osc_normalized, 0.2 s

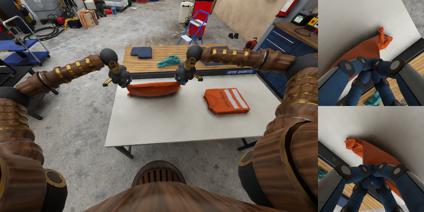R 719 -233 287, 35 0 -94, 0 100 0, 3, tips 0 -11 180, 11 3 179, 1 12 180, -11 2 180. L 722 197 288, 35 1 -94, 0 100 1, 2, tips 0 10 180, 9 0 180, -2 -12 178, -12 -4 181. Base. Head -5 55. Camera 110 -7 845, 57 -5 -82, -9 -100 0

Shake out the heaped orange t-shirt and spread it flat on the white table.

[0.071, -0.006, 0.214, -0.004, -0.092, 0.001, 1.00, 0.000, 0.000, 0.000, 0.000, 0.000, 0.000, 0.000, 0.000, 0.000, 0.000, 0.000, 0.000, 0.068, 0.000, 0.210, -0.010, -0.094, 0.000, 1.00, 0.000, 0.000, 0.000, 0.000, 0.000, 0.000, 0.000, 0.000, 0.000, 0.000, 0.000, 0.000, 0.000, 0.000, 0.000, 0.000, 0.000]
